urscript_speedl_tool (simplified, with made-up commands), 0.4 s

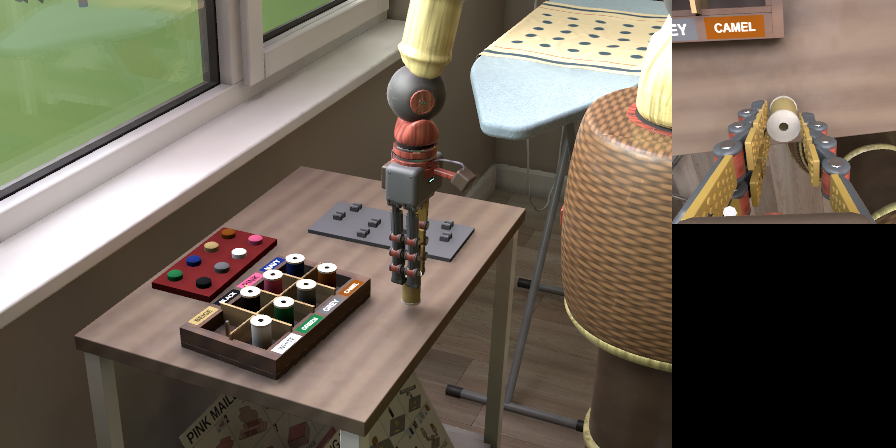R 110 725 1319, 0 100 0, 52 0 86, 28. Camera 1541, 0 44 90, 100 1 0

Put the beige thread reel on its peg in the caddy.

speedl(in_tool([0.118, -0.139, -0.117, 0.00, 0.01, 0.00]), a=5)
rq_move(216)
